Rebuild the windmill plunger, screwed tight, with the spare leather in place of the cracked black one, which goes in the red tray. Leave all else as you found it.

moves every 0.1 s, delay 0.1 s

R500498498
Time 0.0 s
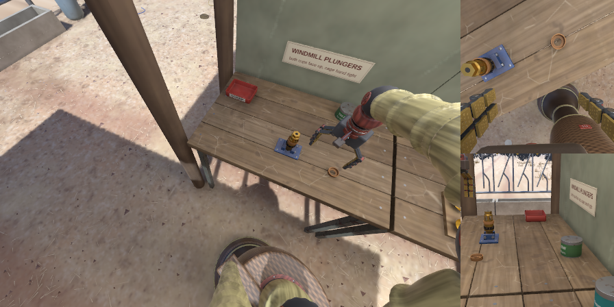C563 R598655329500600500566500425132e562537242

B503504500
B510515500
B518529500
R499501504 B525540500
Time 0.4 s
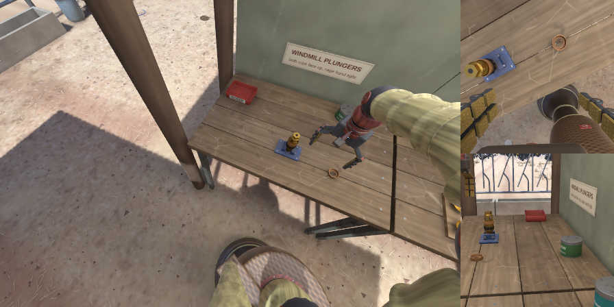C563 R598654330500600501566500425132e562538243

B529545501
B528543501
B522534501
B513520500
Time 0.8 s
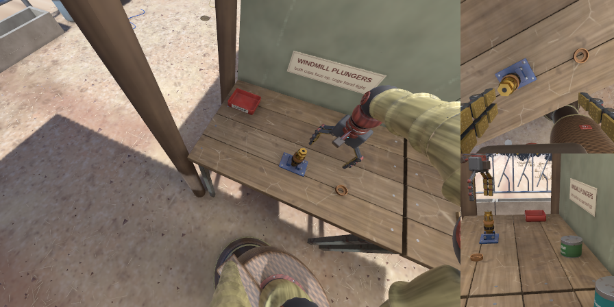C564 R598656328500600499566499425132e563537239

hold
hold
hold
hold
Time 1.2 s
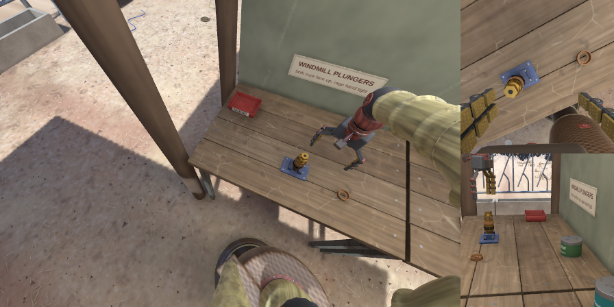C563 R598654327500600501566500425132e562537241

hold
hold
hold
hold
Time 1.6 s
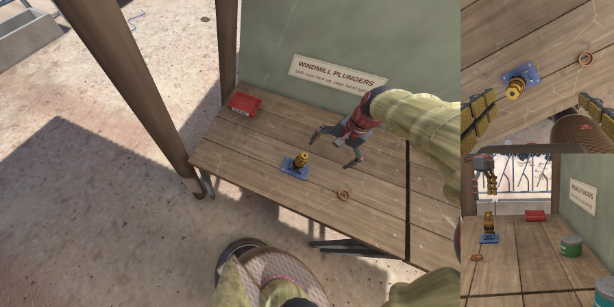C563 R598655328500600500566500425132e562537242

hold
hold
R493495504500516500500
R485492508500534500500
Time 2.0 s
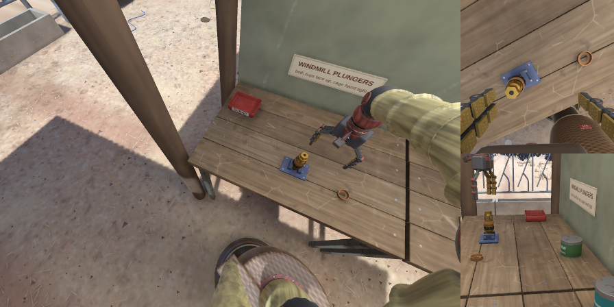C563 R598655329500600500565500424132e562537242

R481490510500547500500
R482491509500552500460
R483492509500555500460
R484495509500555500460
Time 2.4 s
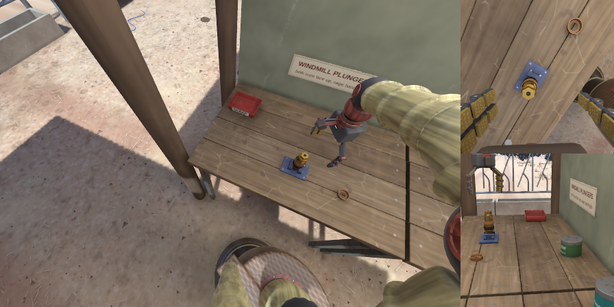C563 R590651334501600500494500400132e560537243

R484501509500555500500
R485506508500553500500
R487511506501544500460
R491512503501533500460
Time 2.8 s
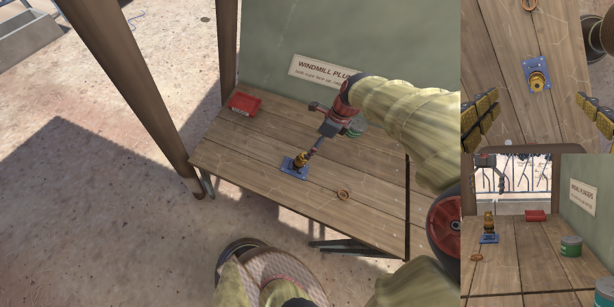C563 R584654337501600499429500429117e558538246

R496508500501518501460
R499502499500506501460
R500498499500500500460
R500498499500500500462
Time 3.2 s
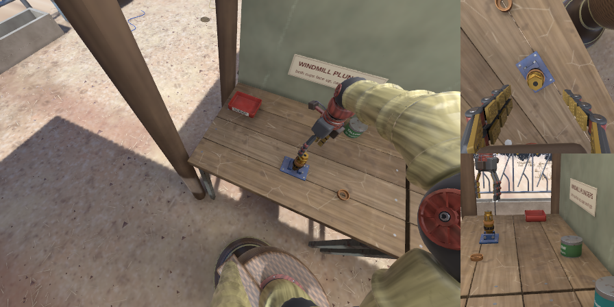C563 R583657338500600500419499442085e558539248

R500498498501500500500
R500498498
hold
hold
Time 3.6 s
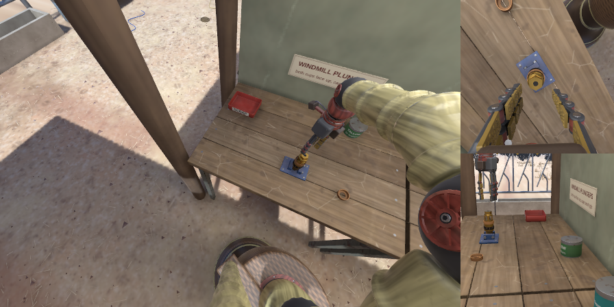C563 R583656338500600500419500442052e558539247

hold
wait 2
R500497497
hold
R500497497
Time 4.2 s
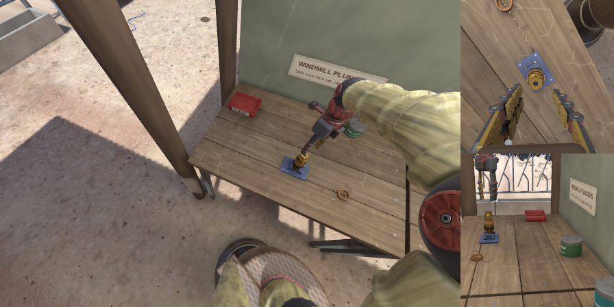C563 R583656338500600500419500441052e558539247

hold
hold
R501510499
R502521499
R503530498
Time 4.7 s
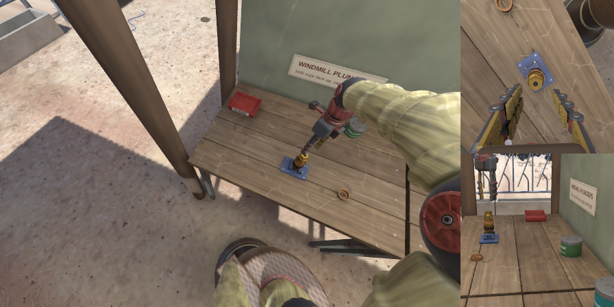C563 R583657338500600500419500441052e559539248

R503529498
R502524497
R500517497
R500508498
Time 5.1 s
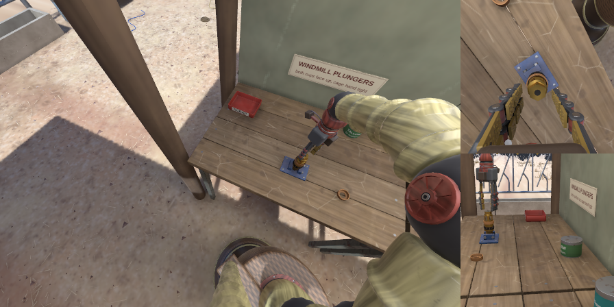C563 R584669337500600500419500441052e560543252

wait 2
R500498498500500500460
R500498498500500500460
R500498499500500500460
hold
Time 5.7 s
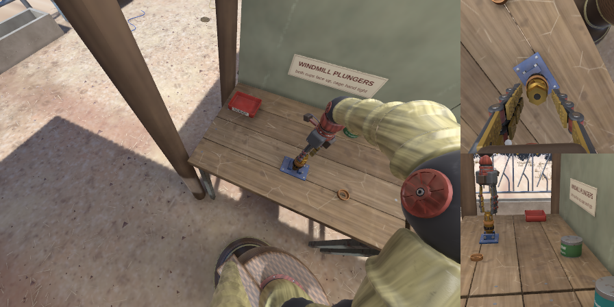C563 R584672337500600500419500441052e561543254

hold
R499499498500500500460
R499499498500500500460
hold
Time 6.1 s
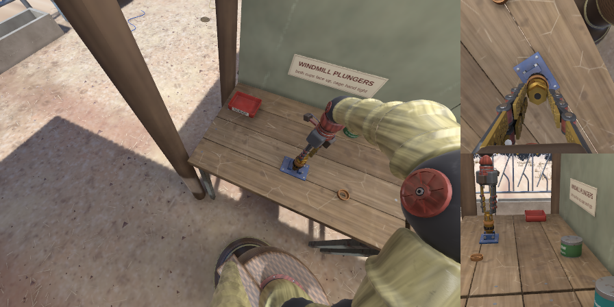C563 R584672337500600500419500441033e561543254

R500498498
hold
hold
hold
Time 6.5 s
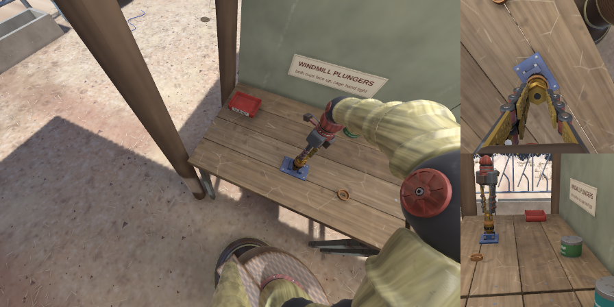C563 R584672337500600500419500441029e561543254

hold
hold
R500498498500476500500
R500498498500452500500
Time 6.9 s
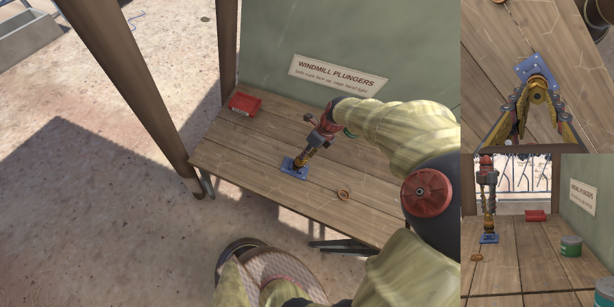C563 R584672337500600500420500440029e561543253

R500498498501439500500
R500498498501439500500
R500498498501439501500
R500498498501438501500
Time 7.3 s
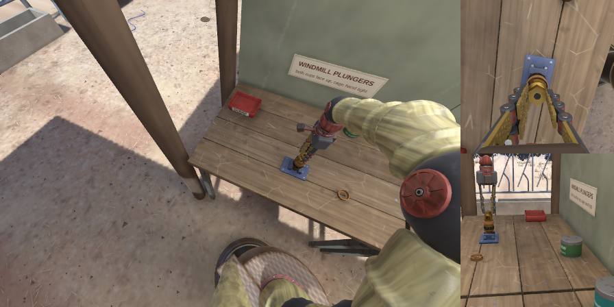C563 R584672337500600500490500400029e561543253

R500498498500438501500
R500498499500438501500
R500498499500439501500
R500498499500439501500
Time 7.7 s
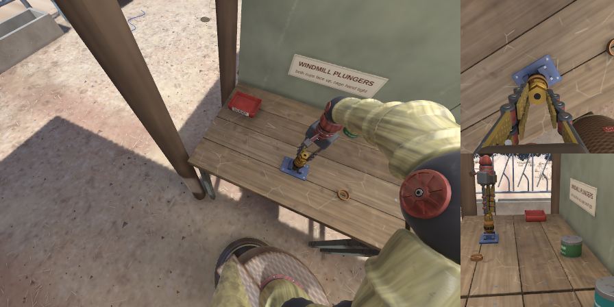C563 R584672337500600500570500428029e561543254

R500498499500438501500
R500498499500438501500
R500498499500438501500
R500498499500439501500
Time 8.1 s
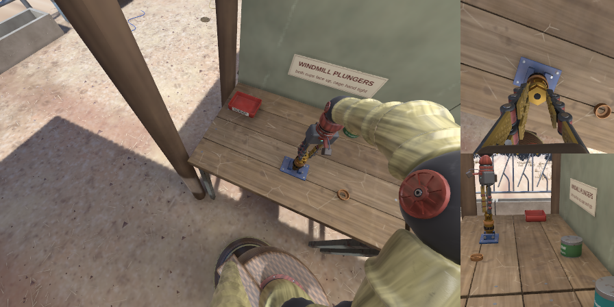C563 R584672337501600500600499506029e560543254

R500498499500439501500
R500498499500438502500
R500498499500438502500
R500498499500438501500
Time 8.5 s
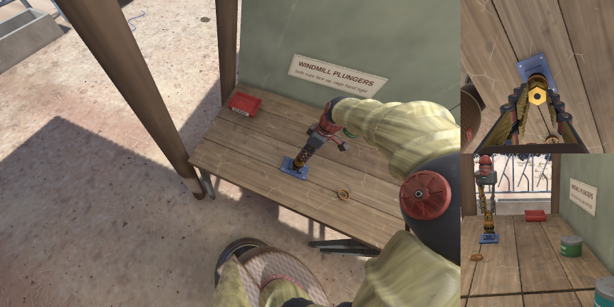C563 R584672338500600500551499586029e560543253

R500498499500439501500
R500498499500438500500
R500498499500438500500
R500498499500438500500
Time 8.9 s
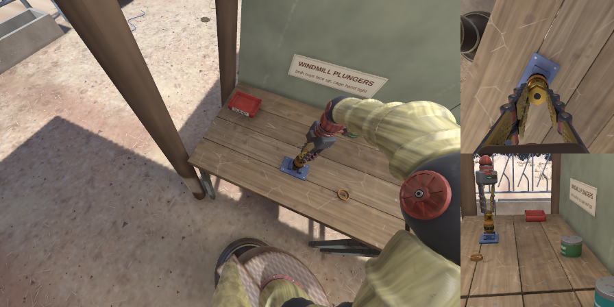C563 R584672337500600500479500598029e560544253

R500498499500439500500
R500498499500443501500
R500498498500462501500
hold
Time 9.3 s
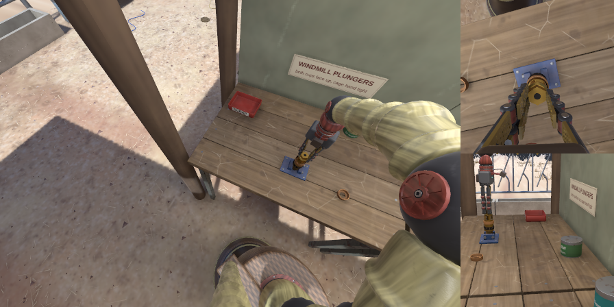C563 R584672338500600500414500552029e561544254

R500498498500497500500
hold
hold
R500498498500500500514
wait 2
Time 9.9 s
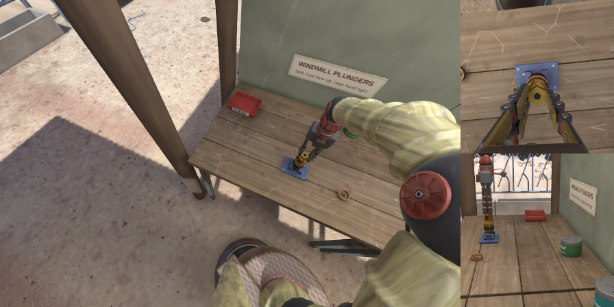C563 R584672337500600500411500546029e560544253

hold
hold
R499499499
R499499499500513500500
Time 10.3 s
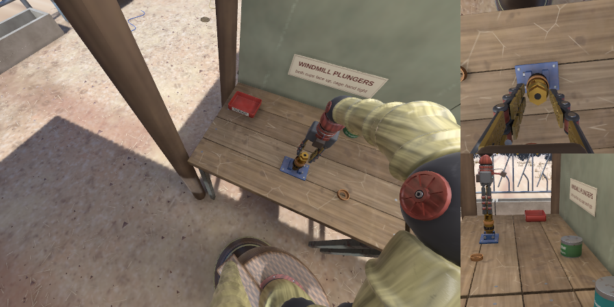C563 R584671337500600500411500546043e560544253

R500499499500536500500
R500498498500555500500
R500498498500562500500
R500498498500562500500
